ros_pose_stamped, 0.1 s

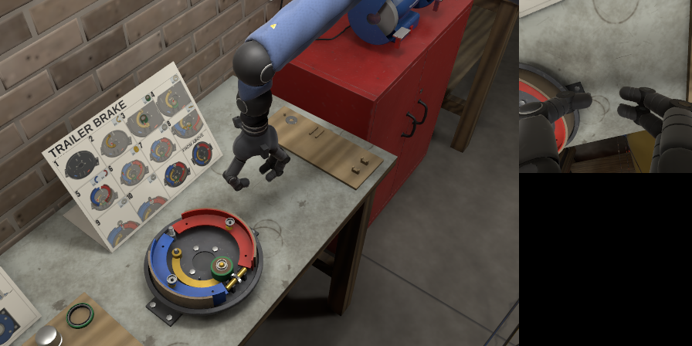R 807 -211 106, 0 1 -100, -66 -75 -1, 39, tips 0 -32 159, 15 30 160, -15 30 161. Base. Camera 519 645 1140, 21 -63 -74, -95 -30 -1
pose: {position: {x: 0.8075, y: -0.2108, z: 0.1058}, orientation: {x: -0.935, y: 0.355, z: 0.001, w: 0.004}}
gripper: {position: 0.0389}
thumb: {thumb_x: 0.0000, thumb_y: -0.0316, thumb_z: 0.1587}
index: {index_x: 0.0152, index_y: 0.0298, index_z: 0.1602}
middle: {middle_x: -0.0152, middle_y: 0.0299, middle_z: 0.1606}
base: {forward: 0.0000, left: 0.0000, turn_left: 0.000}

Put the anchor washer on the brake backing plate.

pose: {position: {x: 0.8059, y: -0.2708, z: 0.0991}, orientation: {x: -0.913, y: 0.407, z: -0.001, w: 0.001}}
thumb: {thumb_x: 0.0000, thumb_y: -0.0318, thumb_z: 0.1590}
index: {index_x: 0.0152, index_y: 0.0300, index_z: 0.1601}
middle: {middle_x: -0.0152, middle_y: 0.0301, middle_z: 0.1605}
base: {forward: 0.0001, left: -0.0001, turn_left: 0.000}
